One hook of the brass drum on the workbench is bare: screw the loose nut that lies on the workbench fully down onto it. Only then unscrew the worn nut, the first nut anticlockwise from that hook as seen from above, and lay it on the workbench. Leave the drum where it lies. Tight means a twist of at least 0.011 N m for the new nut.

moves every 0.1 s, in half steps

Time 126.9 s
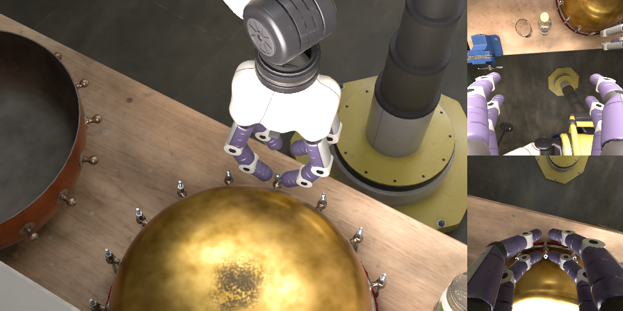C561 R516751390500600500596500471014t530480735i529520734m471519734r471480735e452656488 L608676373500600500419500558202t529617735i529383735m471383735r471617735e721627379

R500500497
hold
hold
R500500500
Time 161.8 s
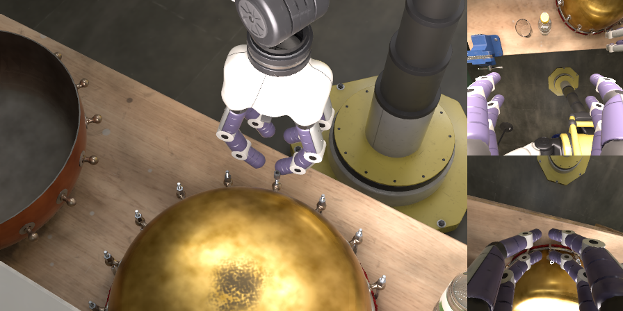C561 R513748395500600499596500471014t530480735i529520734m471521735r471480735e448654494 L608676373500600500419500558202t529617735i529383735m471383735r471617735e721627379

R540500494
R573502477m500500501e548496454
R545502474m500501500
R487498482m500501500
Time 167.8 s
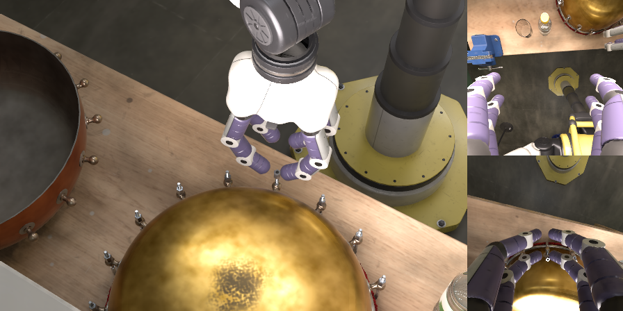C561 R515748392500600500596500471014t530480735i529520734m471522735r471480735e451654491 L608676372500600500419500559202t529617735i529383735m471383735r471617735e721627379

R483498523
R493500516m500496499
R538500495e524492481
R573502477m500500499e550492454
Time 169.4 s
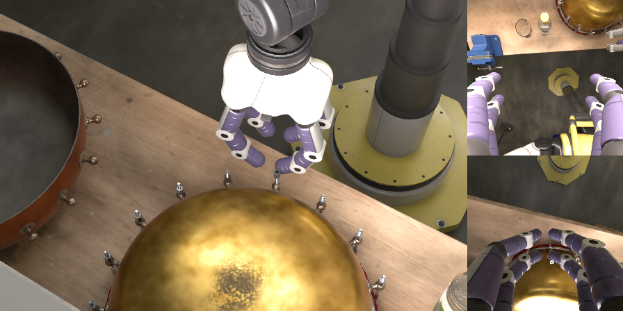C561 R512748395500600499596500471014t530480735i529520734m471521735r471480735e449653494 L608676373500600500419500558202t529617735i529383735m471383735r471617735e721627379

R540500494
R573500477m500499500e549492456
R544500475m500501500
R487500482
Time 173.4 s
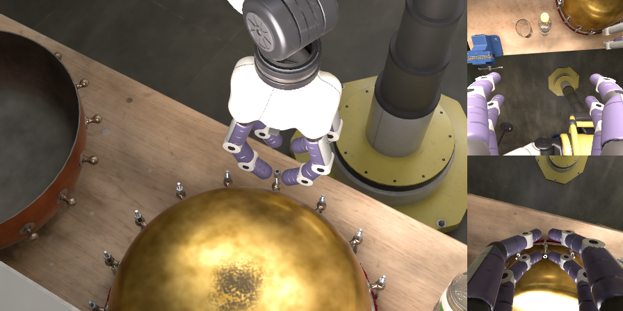C561 R516747389500600500596500471014t530480735i529520734m471520734r471480735e453654488 L608676372500600500419500558202t529617735i529383735m471383735r471617735e721627379

hold
hold
R491500497
R486498497
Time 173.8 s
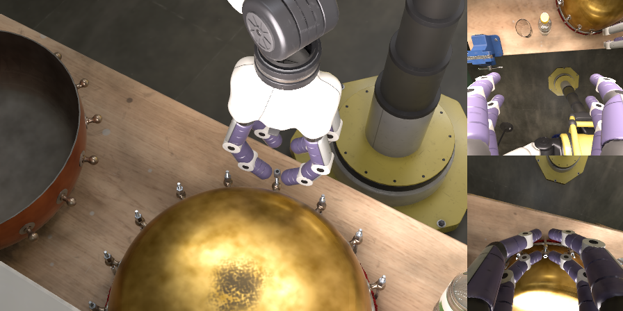C561 R515747389500600500596500471014t530480735i529520734m471520734r471480735e453654488 L608676372500600500419500559202t529617735i529383735m471383735r471617735e721627379

R492498509
R503500523m500498500
R497500528e486490520
R488500527m500496500e483490523
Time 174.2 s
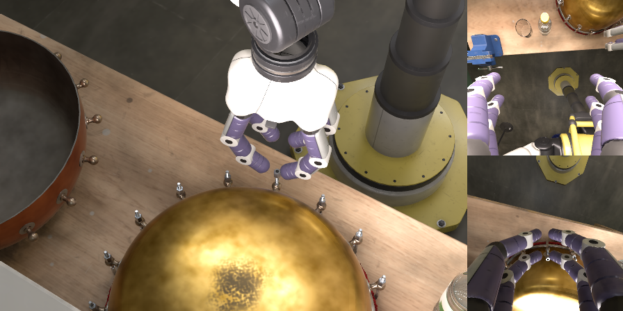C561 R514747392500600500596500471014t530480735i529520734m471522735r471480735e451654491 L608676372500600500419500558202t529617735i529383735m471383735r471617735e721627379

R483500523m500496499e482496521
R490502516e489500514
R516500504m500497499
R532500490m500501500
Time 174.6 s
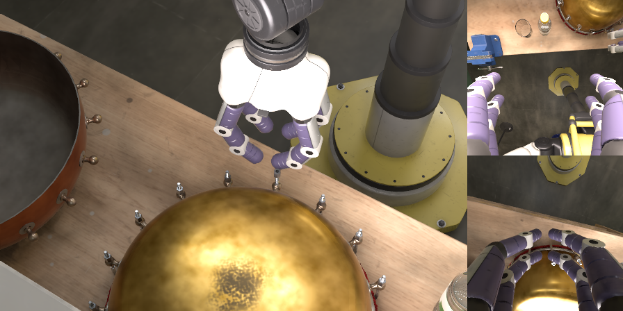C561 R513747396500600500596500471014t530480735i529520734m471518734r471480735e449653494 L608676373500600500419500559202t529617735i529383735m471383735r471617735e721627379

R522500469m500501500
R502502458
R494500469
R497500489
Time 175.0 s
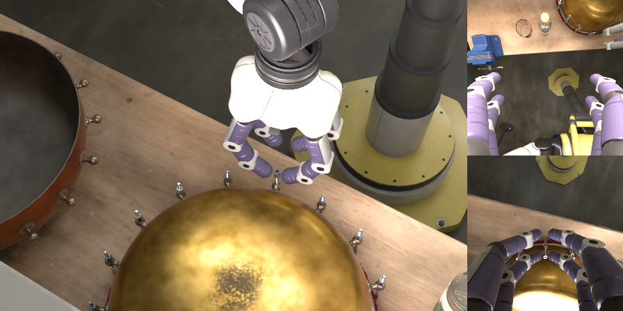C561 R516747389500600501596500471014t530480735i529520734m471519734r471480735e453655488 L608676372500600500419500558202t529617735i529383735m471383735r471617735e721627379

hold
hold
hold
hold
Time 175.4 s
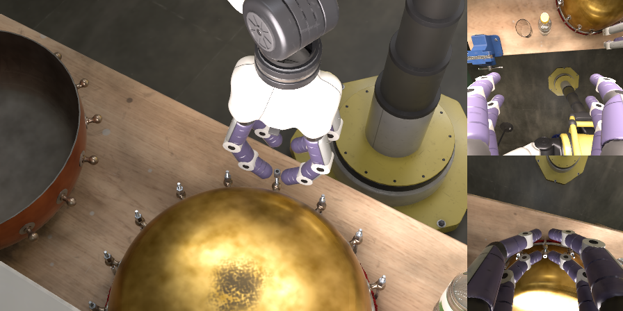C561 R516747389500600500596500471014t530480735i529520734m471519734r471480735e453655488 L608676372500600500419500559202t529617735i529383735m471383735r471617735e721627379

R491500497e499496504
R484500496e496498504
R493500507e493498507
R503500523e489494514
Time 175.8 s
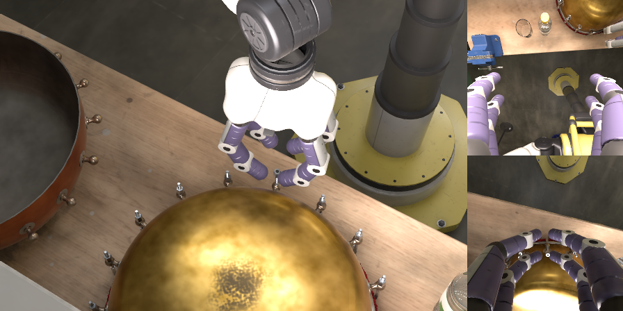C561 R514747389500600500596500471014t530480735i529520734m471522735r471480735e452654489 L608676372500600500419500558202t529617735i529383735m471383735r471617735e721627379

R499500530e485492521
R486498528m500497499e482494524
R483500523m500496499
R490500516
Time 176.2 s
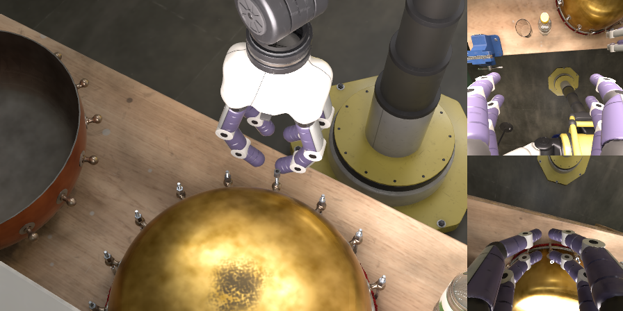C561 R512747395500600499596500471014t530480735i529520734m471521735r471480735e449653494 L608676372500600500419500559202t529617735i529383735m471383735r471617735e721627379

R516500504m500496499
R532502490m500499500
R524502470m500501500
R502502458e525504471
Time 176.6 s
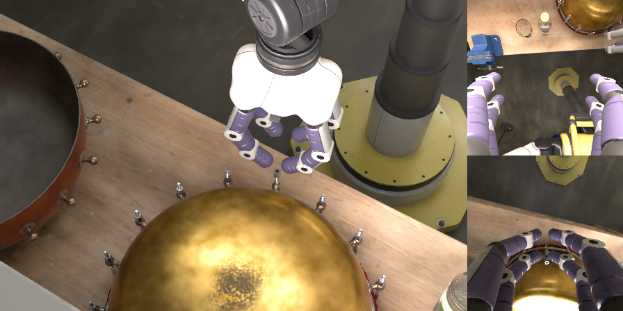C561 R516747393500600500596500471014t530480735i529520734m471518734r471480735e451654491 L608676372500600500419500558202t529617735i529383735m471383735r471617735e721627379

R493500470
R496500490
R500498500
hold
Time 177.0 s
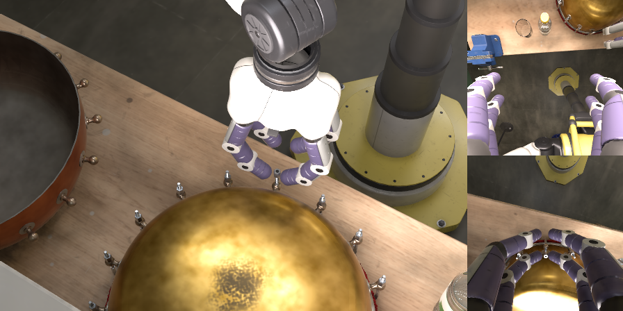C561 R515747389500600501596500471014t530480735i529520734m471520734r471480735e453654488 L608676373500600500419500559202t529617735i529383735m471383735r471617735e721627379

hold
hold
R507498499500532500500t500497500i500503500m500503500r500497500
R514496494500562500500e518476498
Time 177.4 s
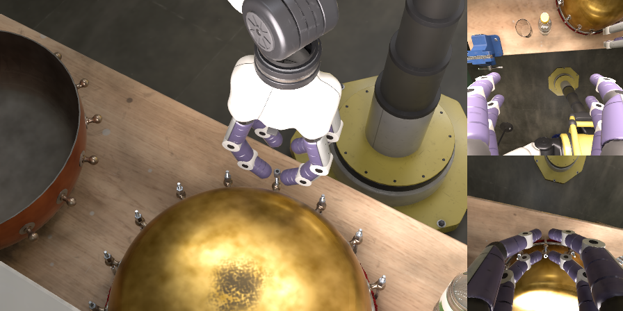C561 R516747389500600500592500462015t530480735i529520734m471520734r471480735e454653488 L608676372500600500419500558202t529617735i529383735m471383735r471617735e721627379

R518496490500572500500t500497500m500503500e525470497
R515496490500570500500t500505500i500495500m500495500r500505500e525472497
R508498494500542500500i500495500m500495500r500505500
Ri500495500r500505500
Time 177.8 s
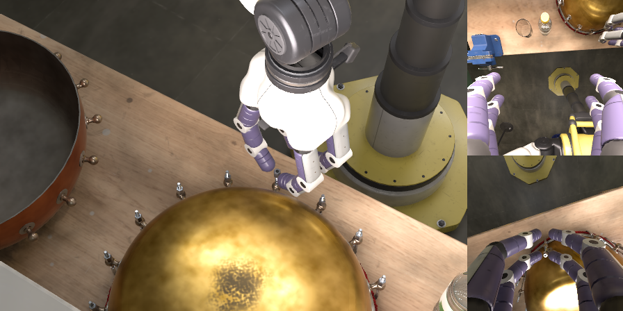C561 R519746387500600501565501424012t530482735i529519735m471519734r471481735e459648487 L608676372500600500419500558202t529617735i529383735m471383735r471617735e721627379

Rt500505500i500495500m500495500r500505500
Rt500505500i500495500m500495500r500505500
Rt500505500i500495500m500499500r500501500
Rt500505500i500495500m500501499
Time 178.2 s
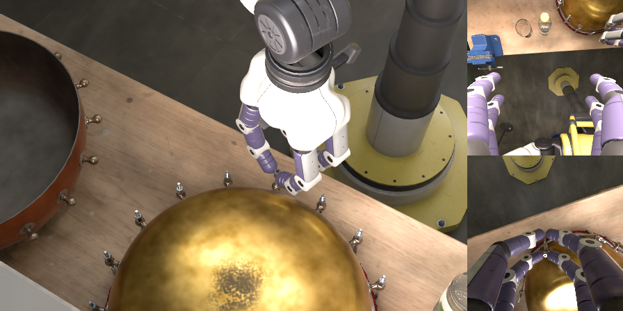C561 R519746387500600500565500424001t530488735i529514735m471516735r471483736e459648487 L608676372500600500419500558202t529617735i529383735m471383735r471617735e721627379

Rt500501500i500499500m500498499r500503499
Rt500503498i500496498m500492498r500508497
Rt500507496i500489494m500486495r500514494
R499500501500494500500t500511495i500483492m500480492r500520492
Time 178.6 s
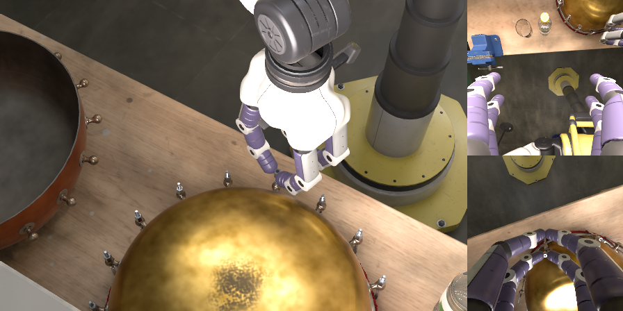C561 R519746387500600500566500424000t530490734i529511734m471515735r471484735e459648487 L608676372500600500419500558202t529617735i529383735m471383735r471617735e721627379

R494500506500470500500t500506497i500491496m500488495r500513495
R489500509500442500500t500501500i500499500m500495499r500505499e477518509
R485500510500428500500t500499499m500495498r500505498e475522509
R483498509500426500500i500499499e475526506
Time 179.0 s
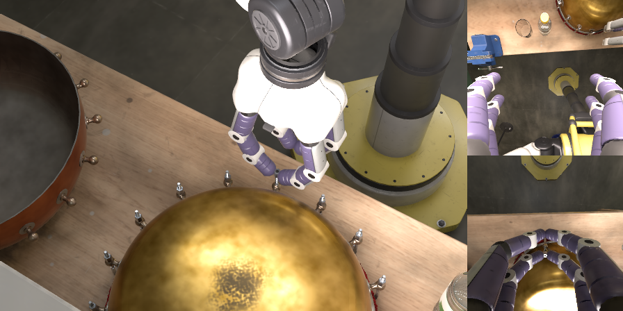C561 R517746388500600500589500454000t530489734i529512734m471516735r471484735e455652489 L608676373500600500419500559202t529617735i529383735m471383735r471617735e721627379

R482500504500428500500t500500499e477526503
R482500504500428500500t500501500i500499499r500506498e480526503
R482500502501428501500m500495498e484524502
R483500497501432501500t500502500e487524499
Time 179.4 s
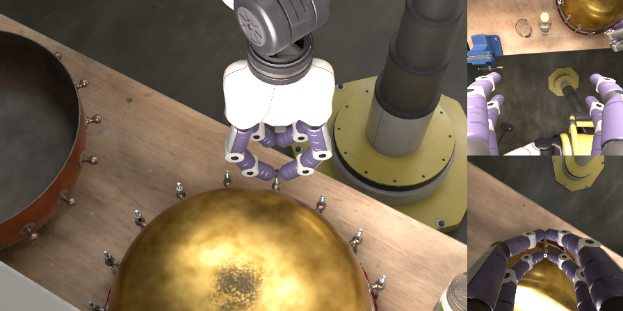C561 R513746389501600500600500508000t530488734i529512733m471516735r471484735e450658489 L608676373500600500419500558202t529617735i529383735m471383735r471617735e721627379

R489500497501460501500t500507498i500492497m500488495r500512495
R497500500499488501500i500491497m500487495r500513495
R500500500499500501500t500501500i500498500m500494498r500505498
hold
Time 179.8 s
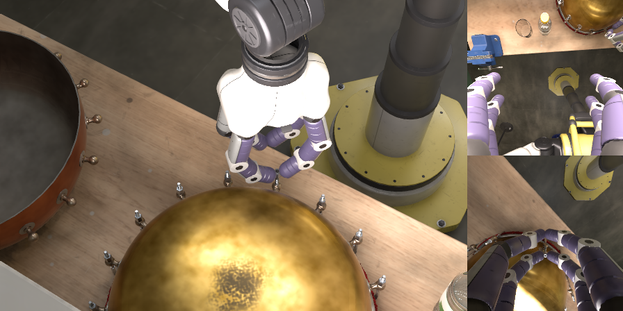C561 R512746389500600500597500526000t530490734i529511734m471516735r471485735e449659489 L608676372500600500419500559202t529617735i529383735m471383735r471617735e721627379

Rt500500499i500499499
Rt500497500i500502500m500497499r500502499
Rt500492500i500507500m500503499r500497499
Rt500489501i500510501m500506500r500493500
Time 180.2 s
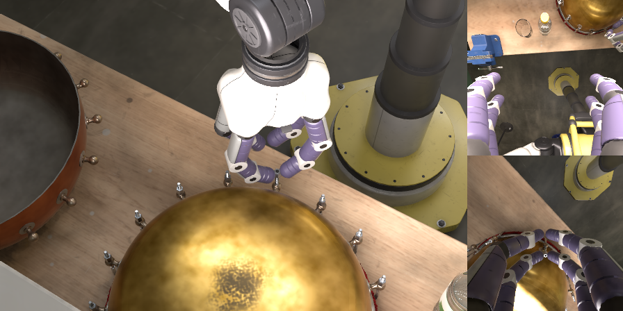C561 R512746389500600500597500526006t530484734i529516734m471518735r471483734e449659489 L608676372500600500419500558202t529617735i529383735m471383735r471617735e721627379

Ri500509501m500506500r500493500
Rm500505500
Rm500502500
hold
R501500501500504500500
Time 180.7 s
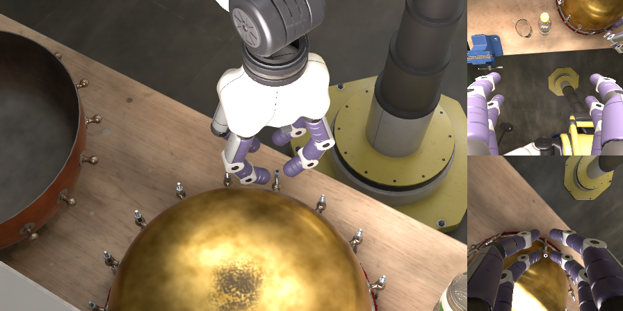C561 R512746389500600500597500526020t530477735i529523735m471523735r471477735e449659489 L608676372500600500419500559202t529617735i529383735m471383735r471617735e721627379

R507500501500530500500
R516500501500558500500e514478500
R520500500500572500500e521470498
R518498498500574500500e521470498
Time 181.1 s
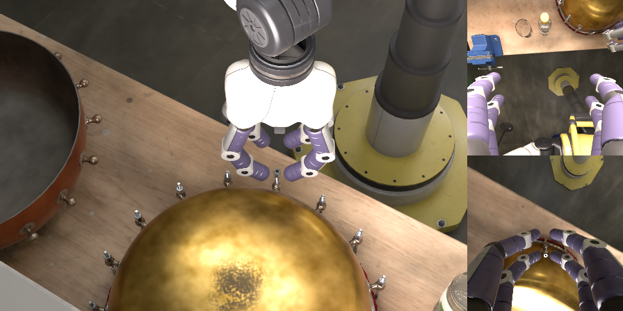C561 R514746389500600500599500489020t530477735i529523735m471523735r471477735e452655489 L608676372500600500419500558202t529617735i529383735m471383735r471617735e721627379

R518500496500572500500e520476497
R515500493500572500500e521476496
R517500491500572497500e523476494
R514498489499568499500t500506500i500494500m500494500r500506500e523476497
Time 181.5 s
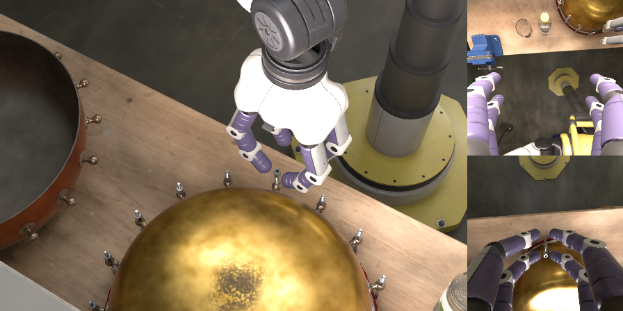C561 R518746388500600500578500438020t530477735i529523735m471523735r471477735e457650488 L608676372500600500419500559202t529617735i529383735m471383735r471617735e721627379

R507498493499540499500
R503500497499512499500t500506500i500494500m500494500r500506500
R500500500t500506500i500494500m500494500r500506500
R500500500500498500500t500505500i500494500m500494500r500506500
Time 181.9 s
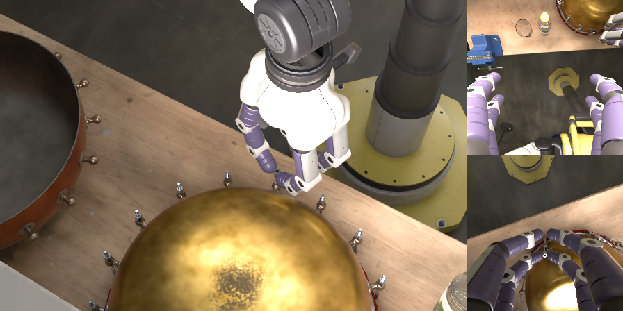C561 R519746387500600500565500424006t530485735i529516735m471517735r471483735e459648488 L608676372500600500419500559202t529617735i529383735m471383735r471617735e721627379

Rt500506500i500494500m500499500r500501500
Rt500501499i500498499m500496498r500504498
Rt500504498i500494497m500490496r500510496
R499500501500494500500t500508495i500487493m500484493r500517493
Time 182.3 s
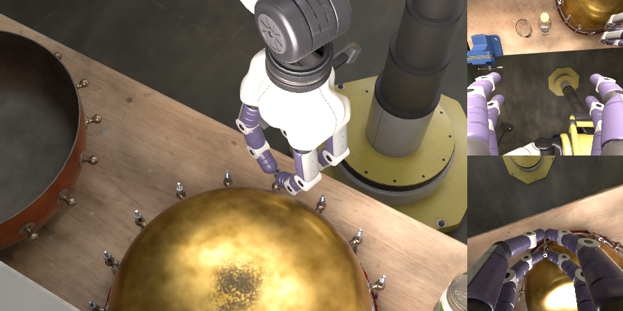C561 R519746387500600500566500424000t530488734i529512734m471516735r471484735e459648487 L608676372500600500419500559202t529617735i529383735m471383735r471617735e721627379

R494500506500470500500t500512495i500483492m500479491r500521491
R489500509500442500500t500506498i500491496m500487495r500513495e477520506
R485500510500428500500t500499500i500499500m500495498r500506498e476522507
R483498509500426500500i500500499e476524507
